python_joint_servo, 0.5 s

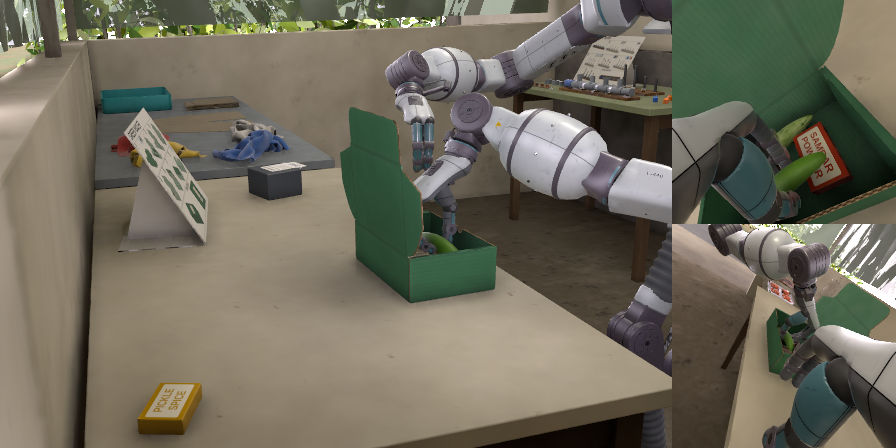R joints 30 62 -15 114 96 -63 -48, 558 -296 929, 6 17 -98, 33 93 18, 68, tips 22 13 153, 30 102 155, 6 102 155. L joints 58 21 -55 105 12 -97 57, 678 11 840, -9 10 -99, -99 -11 8, 24, tips 21 -27 153, 30 -71 154, 6 -72 154. Torso joints 502. Base. Camera 1290 1265 1285, -30 -91 -28, -95 32 -3
right.servo_j([0.522, 1.084, -0.270, 1.992, 1.681, -1.095, -0.839])
right.gripper.move(0.068)
right.move_thumb(0.022, 0.013, 0.153)
right.move_index(0.030, 0.102, 0.155)
right.move_middle(0.006, 0.102, 0.155)
left.servo_j([1.009, 0.371, -0.956, 1.827, 0.208, -1.698, 0.999])
left.gripper.move(0.024)
left.move_thumb(0.021, -0.027, 0.153)
left.move_index(0.030, -0.071, 0.154)
left.move_middle(0.006, -0.072, 0.154)
torso.move(0.502)
base.move(0.000, 0.000, 0.000)

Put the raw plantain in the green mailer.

right.servo_j([0.521, 1.084, -0.269, 1.993, 1.682, -1.095, -0.840])
right.move_thumb(0.022, 0.013, 0.154)
right.move_middle(0.006, 0.103, 0.154)
left.servo_j([1.078, 0.380, -1.023, 1.806, 0.254, -1.651, 0.849])
left.gripper.move(0.008)
left.move_thumb(0.022, -0.045, 0.149)
left.move_index(0.030, -0.058, 0.150)
left.move_middle(0.006, -0.064, 0.151)
